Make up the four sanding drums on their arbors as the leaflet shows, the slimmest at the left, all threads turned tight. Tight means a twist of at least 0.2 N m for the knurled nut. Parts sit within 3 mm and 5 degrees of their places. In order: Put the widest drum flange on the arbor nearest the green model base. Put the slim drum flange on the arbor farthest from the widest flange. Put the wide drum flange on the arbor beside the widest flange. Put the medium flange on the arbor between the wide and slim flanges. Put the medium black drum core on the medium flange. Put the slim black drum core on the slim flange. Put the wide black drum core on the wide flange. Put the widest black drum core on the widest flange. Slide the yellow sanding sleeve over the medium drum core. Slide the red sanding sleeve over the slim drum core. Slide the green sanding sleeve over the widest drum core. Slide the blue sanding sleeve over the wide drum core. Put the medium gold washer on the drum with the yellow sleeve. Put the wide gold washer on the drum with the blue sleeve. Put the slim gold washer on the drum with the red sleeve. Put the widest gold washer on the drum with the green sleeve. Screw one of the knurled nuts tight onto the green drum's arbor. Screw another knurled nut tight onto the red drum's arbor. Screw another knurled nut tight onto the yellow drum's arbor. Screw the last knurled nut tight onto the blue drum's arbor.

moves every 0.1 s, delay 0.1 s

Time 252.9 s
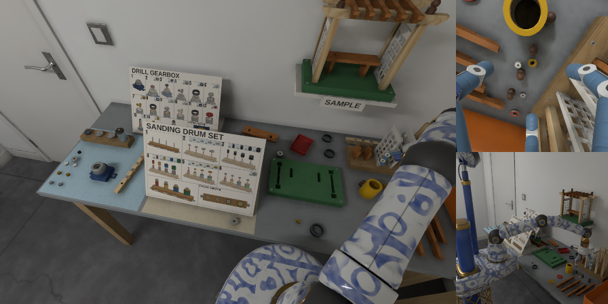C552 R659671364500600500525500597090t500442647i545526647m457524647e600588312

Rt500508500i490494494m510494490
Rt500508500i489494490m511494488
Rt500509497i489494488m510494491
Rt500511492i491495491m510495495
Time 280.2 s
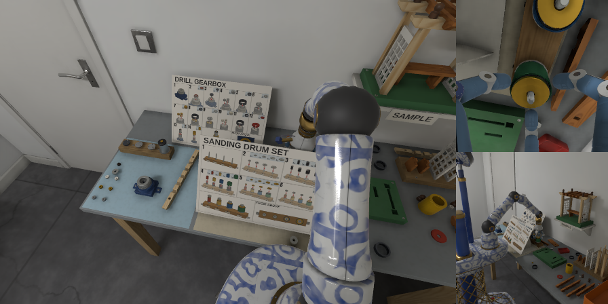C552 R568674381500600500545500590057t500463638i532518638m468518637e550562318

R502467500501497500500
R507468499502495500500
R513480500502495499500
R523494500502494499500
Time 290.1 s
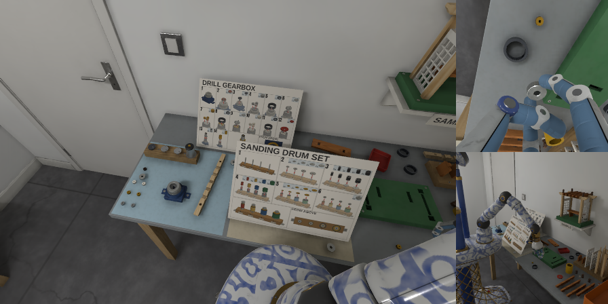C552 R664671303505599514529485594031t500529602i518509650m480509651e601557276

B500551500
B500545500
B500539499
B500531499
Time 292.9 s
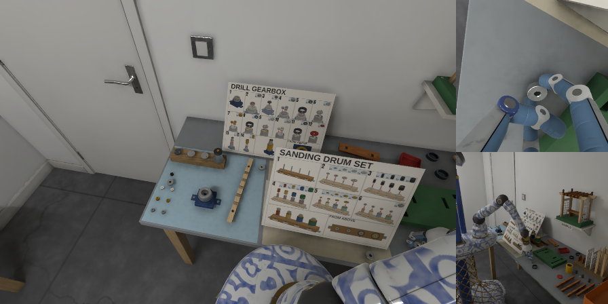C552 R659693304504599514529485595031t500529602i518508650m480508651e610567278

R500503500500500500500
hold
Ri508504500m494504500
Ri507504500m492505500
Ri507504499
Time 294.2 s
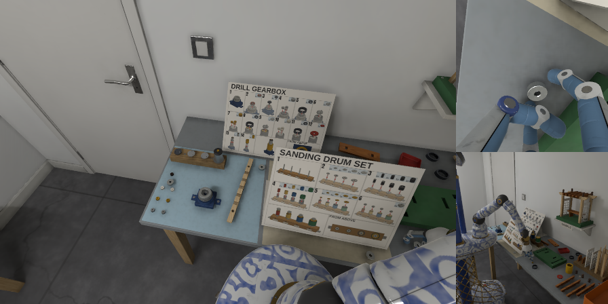C552 R659693304505599515529484595046t500529602i529514652m471513653e610567278

Ri488493497m514494496
hold
R501502499i499500498m498503499
R501492499i502502498m493505501
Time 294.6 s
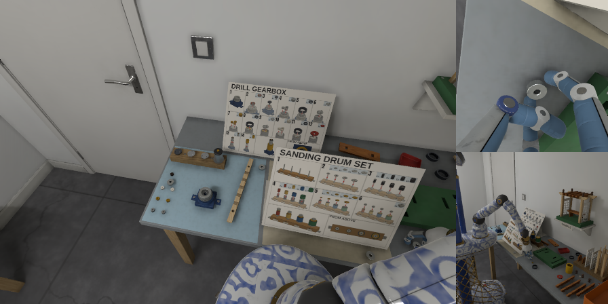C552 R659693304504599515529484595033t500529602i523511651m483507650e610567278

R500480499i505503498m490506501
R499469500i503502499m495504500
R499465500i501502498m497503498
R500467500m499503498
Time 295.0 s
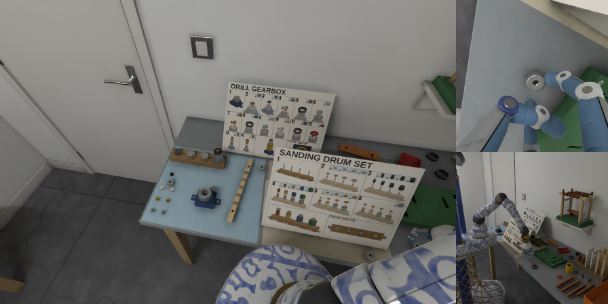C552 R659684304505599515529485595043t500529602i526513649m474513651e604560277

R500474500m499502498
R500485500i500501499m500501498
hold
hold
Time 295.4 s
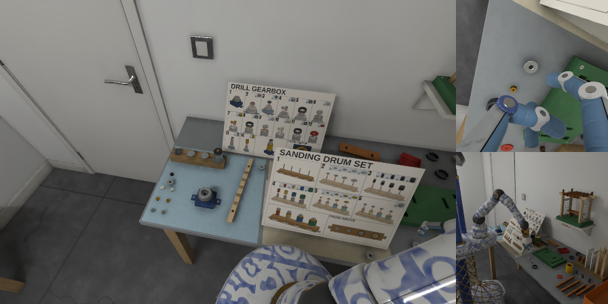C552 R659675304504599514529485595043t500529602i526514647m474515648e601557276

Rm500500499
R500499500
R500496500
R500492500
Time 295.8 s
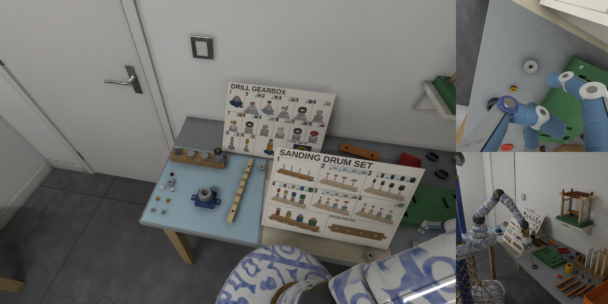C552 R659675304504599514529485595043t500529602i526515647m474515647e600557276

R500490500
R500491500
R500494500
R500498500
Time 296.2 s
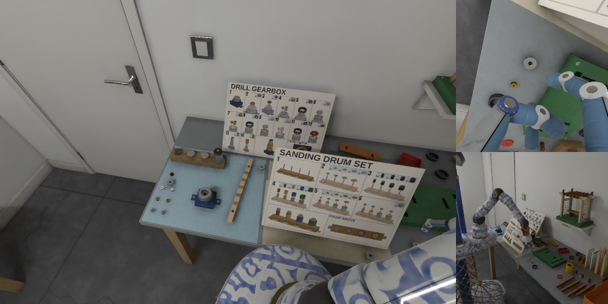C552 R659671304504599514529485595043t500529602i526515647m474515647e599555275

hold
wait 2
Rt500499501i501501500
Rt500492513i507504502m494504502
Rt500463541i521512504m479512505
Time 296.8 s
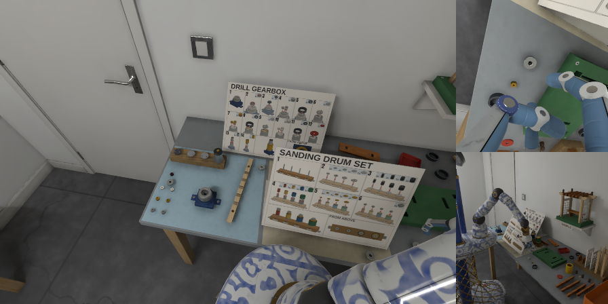C552 R659671304504599514529485595043t500528603i526515647m474515647e599555275

Rt500421547i532518502m467520502
Rt500411530i537521497m466520498
Rt500428505i527516495m473516495
Rt500461494i515509496
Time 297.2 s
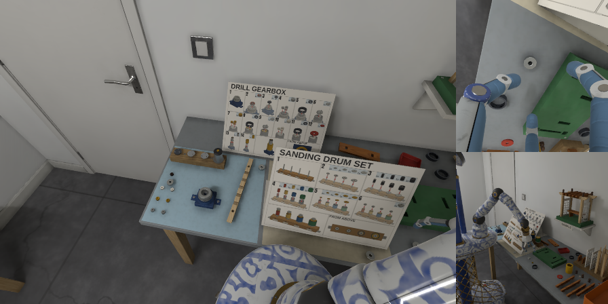C552 R659671304504599514529485595114t500445652i561535649m440535649e599555275

Rt500482495m493504498
hold
hold
R501500502498505501500t500511500i495497500m505497500
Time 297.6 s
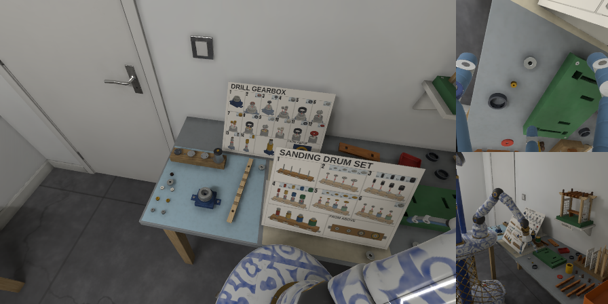C552 R659671304504599514529485595142t500418646i570541647m429541647e599555275

R502500503496510502500t500515500i490494500m510494500
R503500505494514503500i490494500m510494500
R503499505492516504500t500507500i490494500m509494500
R503499505493515503500t500505500i490494500m510494500
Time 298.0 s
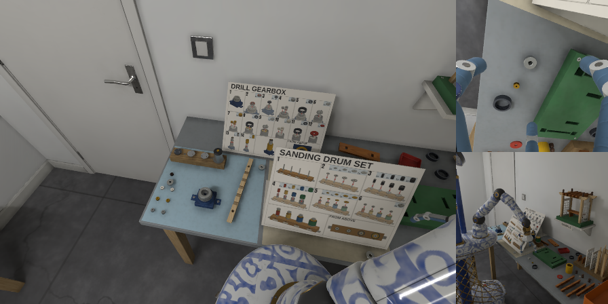C552 R660671305502600507543492590122t500432646i560535647m439535647e599558282

R502500504494511502500t500505500i490494500m510494500
R501500502496506501500t500505500i490494500m510495500
Rt500506500i490494500m510495500
Rt500507500i490494500m510494500
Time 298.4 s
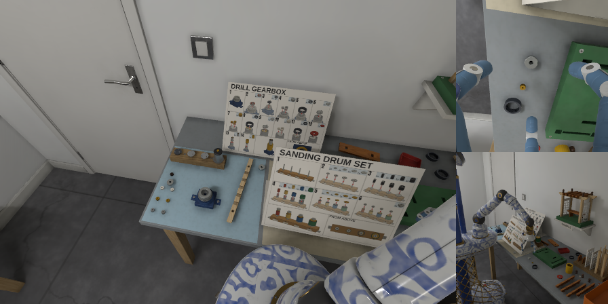C552 R660671306500600500555500583100t500439647i548528647m451528647e598560287

Rt500508500i490494500m510494500
Rt500508500i490494500m510494500
Rt500508500i489494500m510494500
Rt500508500i489494500m511494500
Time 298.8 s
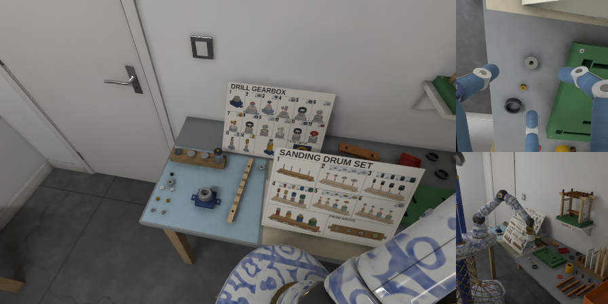C552 R660671306500600500555500583075t500448647i537521647m463521647e598560287

Rt500511500i489494500m511494500
Rt500512500i495497500m505497500
Rt500512500i495497500m505497500
Rt500512500
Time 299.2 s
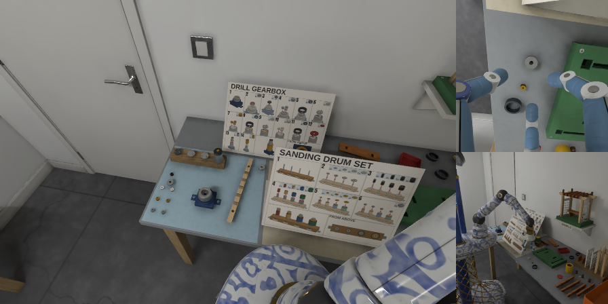C552 R660671306500600500555500583051t500462647i526515647m473516647e598560287

Rt500503499i493496498m507496498
Rt500501500i499500500m502499500
R500503499t500501500i500500499m501499500
R497513499501500500500t500509498i493496497m508495497
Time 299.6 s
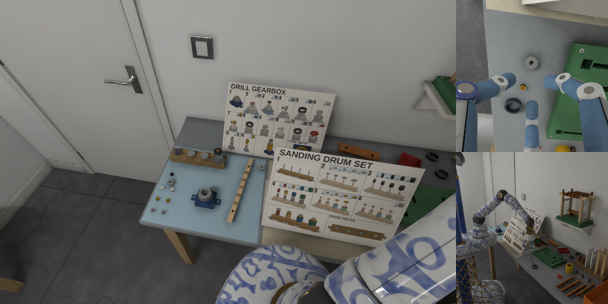C552 R660671306500600500555500583040t500468646i522513646m477513646e599560287

R496525499t500502500i502501500m499501500
R497536499t500501500
R498540500t500499501
R499534500i502501501
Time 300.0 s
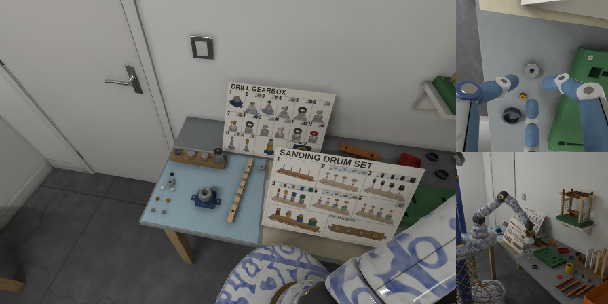C552 R659683306500600500555500583038t500472646i523513646m478513646e603566288

R499526500
R500517500
R500511500
hold
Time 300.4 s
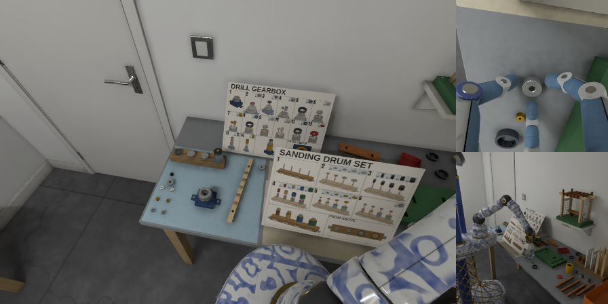C552 R659693306500600500555500583039t500472646i524514647m476514646e607571290

hold
hold
Rt500501500i499500500m500499500
Rt500505500i496498500m504498500
hold
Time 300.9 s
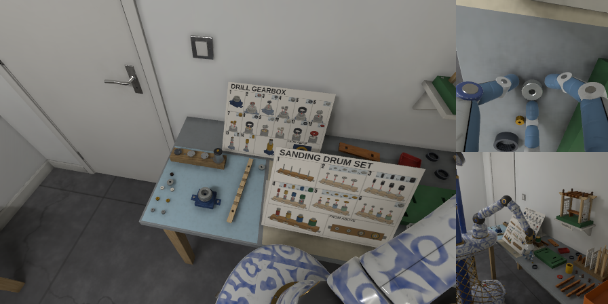C552 R659694306500600500555500583037t500474646i523513647m477513646e607571290

Rt500504500i496497500m504498500
Rt500504500i496497500m504497500
Rt500504500i496497500m504497500
Rt500504500i496498500m504497500
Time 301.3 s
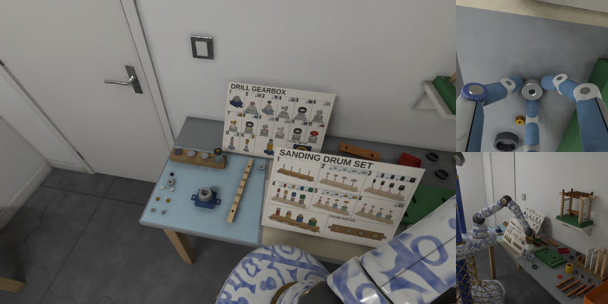C552 R659694306500600500555500583026t500479646i518510647m482510647e607571290

Rt500502500i499500500m504498500
Rt500506497i492495496m508496496
Rt500514493i481489489m518490489
Rt500519490i475486484m524486484
R500494500t500515492i479489487m519489488
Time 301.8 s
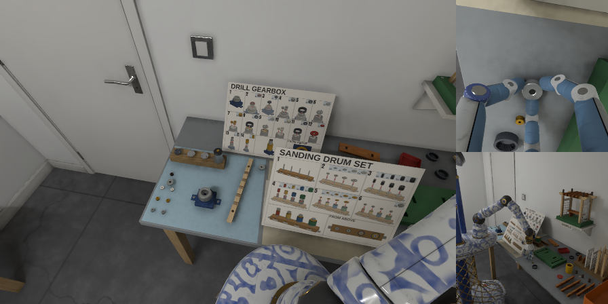C552 R659694306500600500555500583021t500482646i517509646m484509646e607571290

R500484500t500515493i479489488
R500471500500499500500
R500459500500497500500
R501453505500486500500t500516492i477488486m521488487
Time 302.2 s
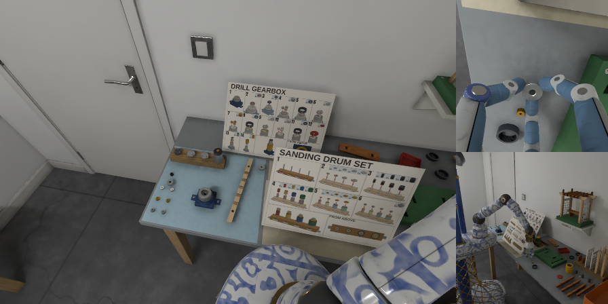C552 R659685306500600501554499584021t500482646i517509646m484509646e602564288

R502453512499472500500t500519490i475487484m524487485
R505461524499462500500t500521488i472485481m526485482
R508471536499459501500
R510484546499459501500
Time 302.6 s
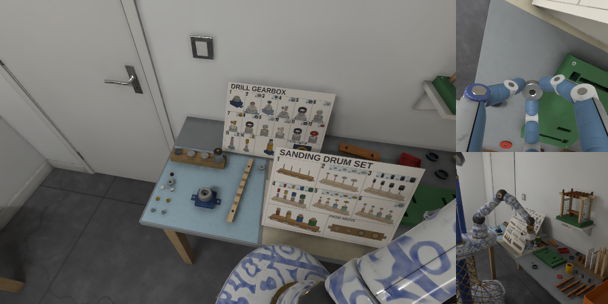C552 R660667313501600500515499599020t500482645i516509646m484509646e599559286

R511493551500458500500t500520489
R509498553500458500500
R505499553500458500500
R498497553501457499500
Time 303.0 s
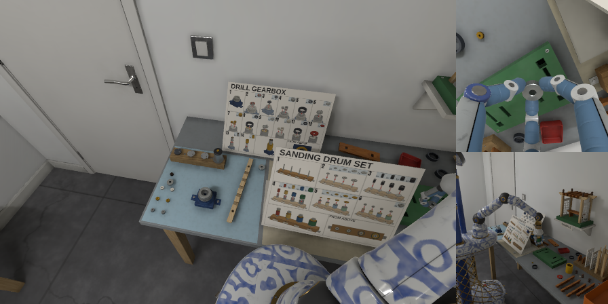C552 R664664334499600500455500589020t500483645i516509646m484509646e604570293

R490493551501457499500
R479489547501457499500
R470487541500458499500
R462486534500458499500
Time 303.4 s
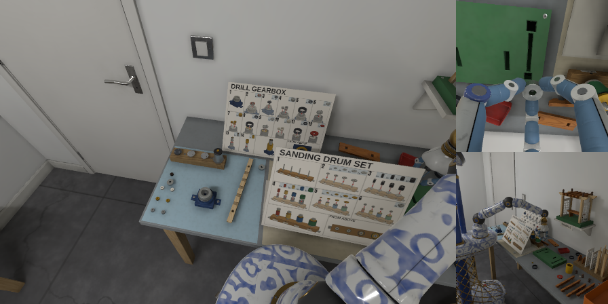C552 R658661355500600500411500545020t500483645i516509646m484509646e603575300

R457489529500458500500
R454495524500458500500
R453499521500459500500
R458501515500465500500
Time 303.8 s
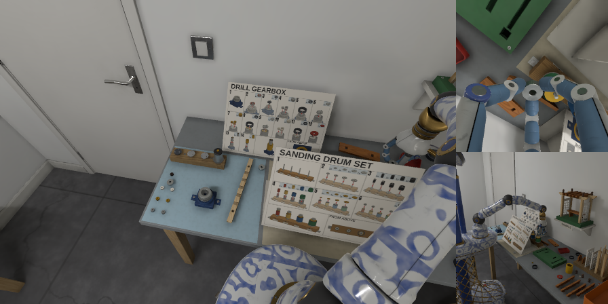C552 R640658366501600500401501485020t500483645i516509646m484509646e596569302

R467501510500474501500
R482501504500485501500
R493501501
R499500500m527485481
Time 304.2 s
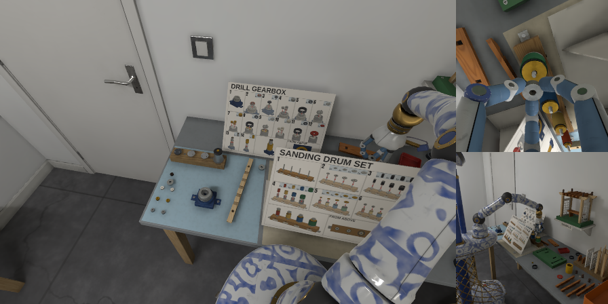C552 R628658370500600500411500454020t500483645i516509646m484509646e594567302

hold
R500500500500500500500
R500501500500497500500
R500503500500493500500
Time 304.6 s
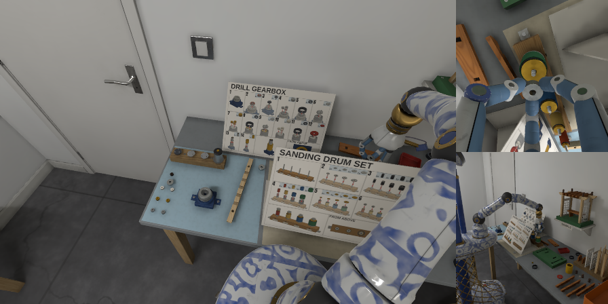C552 R628658370500600500412500452020t500483645i516509646m484509646e594567302

R500505499500489500500
R499506499500486500500
R499506500500484500500
R499506501500484500500
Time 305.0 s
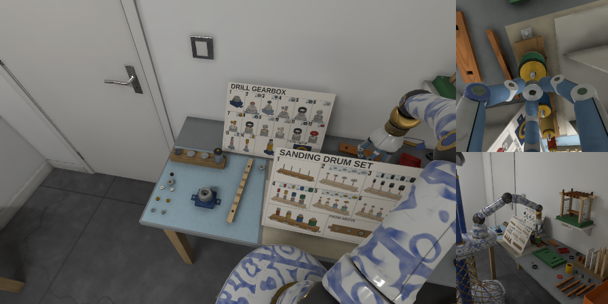C552 R628661370500600500423500436020t500483645i516509646m484509646e596568301

R499510500500486500500
R499514500500490500500i471485480
R499515500500494500500
R500513500
